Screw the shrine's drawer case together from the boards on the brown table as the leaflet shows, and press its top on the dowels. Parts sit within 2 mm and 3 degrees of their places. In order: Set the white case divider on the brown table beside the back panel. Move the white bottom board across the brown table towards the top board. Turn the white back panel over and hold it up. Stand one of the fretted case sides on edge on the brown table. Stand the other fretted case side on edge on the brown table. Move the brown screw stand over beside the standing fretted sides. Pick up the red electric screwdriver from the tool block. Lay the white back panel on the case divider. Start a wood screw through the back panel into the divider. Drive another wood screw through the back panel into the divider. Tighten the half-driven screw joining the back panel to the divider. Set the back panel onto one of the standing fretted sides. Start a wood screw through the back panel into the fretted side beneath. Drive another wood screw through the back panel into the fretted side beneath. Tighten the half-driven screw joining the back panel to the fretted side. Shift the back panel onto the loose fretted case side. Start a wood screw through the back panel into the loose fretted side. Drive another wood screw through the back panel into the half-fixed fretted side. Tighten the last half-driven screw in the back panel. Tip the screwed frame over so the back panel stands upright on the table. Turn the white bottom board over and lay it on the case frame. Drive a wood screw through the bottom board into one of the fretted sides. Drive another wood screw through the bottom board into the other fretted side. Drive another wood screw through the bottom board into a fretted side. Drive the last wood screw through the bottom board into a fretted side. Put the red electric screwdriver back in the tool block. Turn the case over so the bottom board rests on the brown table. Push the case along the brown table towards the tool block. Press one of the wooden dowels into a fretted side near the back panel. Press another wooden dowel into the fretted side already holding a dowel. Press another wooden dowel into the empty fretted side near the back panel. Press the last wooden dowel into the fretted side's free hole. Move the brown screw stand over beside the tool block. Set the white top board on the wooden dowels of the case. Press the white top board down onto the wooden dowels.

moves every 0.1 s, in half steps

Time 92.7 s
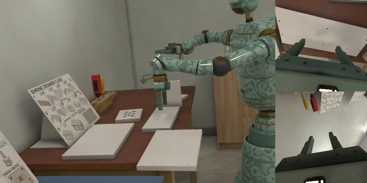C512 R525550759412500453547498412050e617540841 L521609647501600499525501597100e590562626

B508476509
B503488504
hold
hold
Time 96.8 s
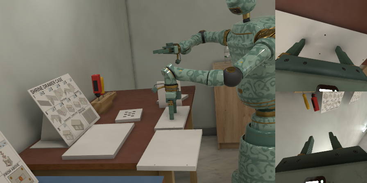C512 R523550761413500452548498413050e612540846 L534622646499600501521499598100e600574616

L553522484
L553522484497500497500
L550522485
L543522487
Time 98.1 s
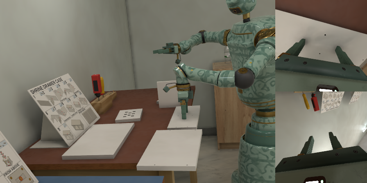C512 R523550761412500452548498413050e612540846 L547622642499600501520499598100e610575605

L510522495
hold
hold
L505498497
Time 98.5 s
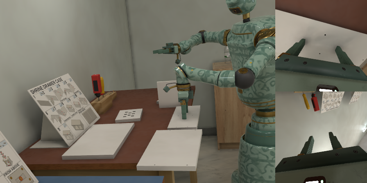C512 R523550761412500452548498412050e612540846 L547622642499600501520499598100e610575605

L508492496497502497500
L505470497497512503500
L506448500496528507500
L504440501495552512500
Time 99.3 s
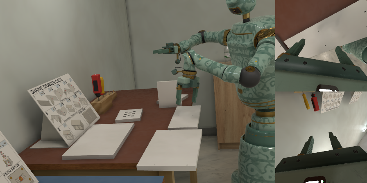C512 R523550761412500452548498413050e612540846 L550605643481598503582514556100e614572599

L506460508492590522500e526514488
L508460506489590525500e526516488
L509460505488590527500e527518489
L511460509487588528500e528520492
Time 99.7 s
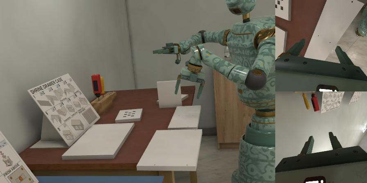C512 R523550761412500452548498413050e612540846 L551596644468594513594533494100e620576597

L515462510486588532460e532522493
L524474512483588535460e541530492
L532484514480584538460e551538496
L538492517478580542480e560546501
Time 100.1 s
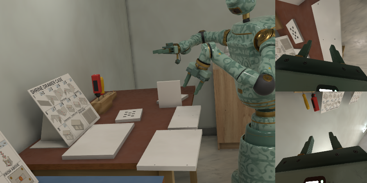C512 R523550761413500452548498413050e612540846 L556591647455585526560551438057e628582595

L545494518475578545500e569552506
L547496519474578549500e575556511
L547498519472576552500e577558521
L540508515468570554500e581566537
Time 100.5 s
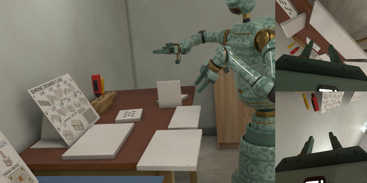C512 R523550761413500452548498413050e612540846 L566590650444573539497546411050e644593597

L531520513464562558500e586576560
L519534511458554564500e592586589
L512542508456546565500e597580606
L506536502463530550500e578548582
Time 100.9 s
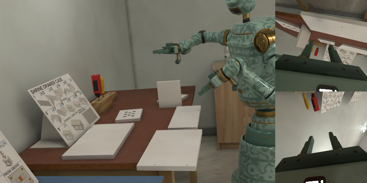C512 R523550761413500452548498413050e612540846 L570598652430556544452507413050e663609614

L504526501474516533500e568484484
L502520501479510524500e558406382
L504520501479510524500e541374359
L506520502479512524500e523394402
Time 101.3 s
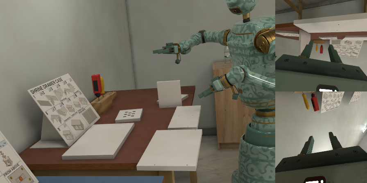C512 R523550761413500452548498413050e612540846 L570603651423549540446483418050e674596600

L507522504477510527500e517430446
L504530501464506540500e525464479
L507540498450506549500e535498509
L507542498439502553500e544530538
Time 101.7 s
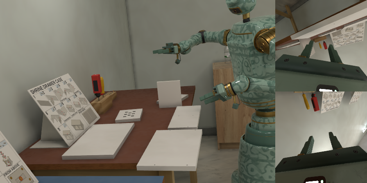C512 R523550761412500452548498412050e612540846 L571610651412535532453444432050e680588594

L505542497435496552500e549552563
L505540494431488547500e552562584
L506540492429480540500e554566606
L505536491432476537500e549562618
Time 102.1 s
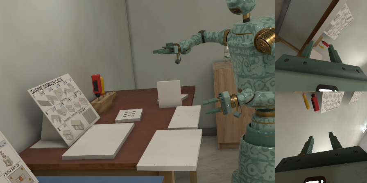C512 R523550761412500452548498412050e612540846 L573618650403519513478410462050e690600611

L501532493436478532500e528550603
L497526495445482527500e506534568
L491516498466488518500e491522535
L490506499482494509500
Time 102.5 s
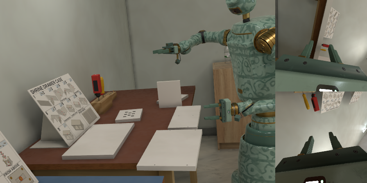C512 R523550761412500452548498412050e612540846 L572624650400501496499400497050e693608626

hold
hold
hold
L488504495
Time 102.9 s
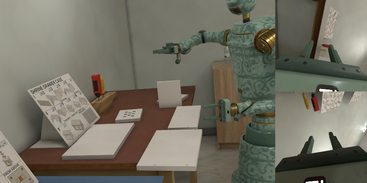C512 R523550761412500452548498412050e612540846 L571624649400501496499400500050e692608627

L474508494
L455506494
L444504495
L447500497
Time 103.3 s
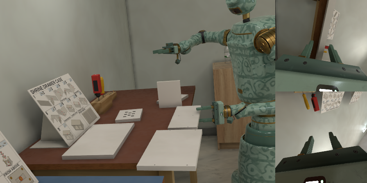C512 R523550761412500452548498412050e612540846 L561626648400500496500400500050e685612628

L460500498500500500500
L480500499
hold
hold
hold
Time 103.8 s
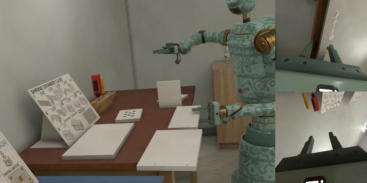C512 R523550761412500452548498412050e612540846 L557626648400500496500400500050e680614629

hold
L500500500500500500460
L500498500500500500460
L500498500500500500468
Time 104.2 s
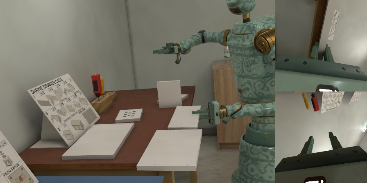C512 R523550761412500452548498412050e612540846 L557625648400500496500400500017e680614629

hold
hold
hold
L503490500e499494486
L503472500503502500500e494486464
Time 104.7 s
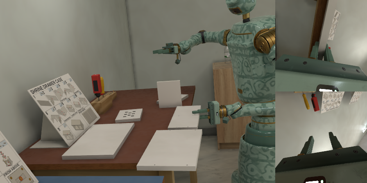C512 R523550761412500452548498412050e612540846 L557625648400502496498400499017e680613628

L500434500516510500500e481470424
L497402503526520501500e464446385
L496380505538530498500e449416362
L498372506548534499500e443392363
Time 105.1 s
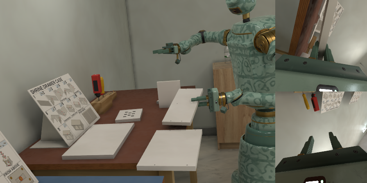C512 R523550761412500452548498412050e612540846 L557605648401505512492403475017e673602606

L499368504552536497500e445376380
L499368504553534493500e460382408
L497368503552530489500e472390434
L499370502550528485500e480396452
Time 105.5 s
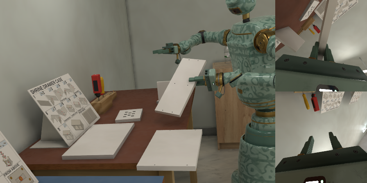C512 R523550761412500452548498412050e612540846 L556578649407504537474422443017e663575584

L499370502550526482500e487398463
L500372500548524480500
L500384500543516484500
L498402499536510486500
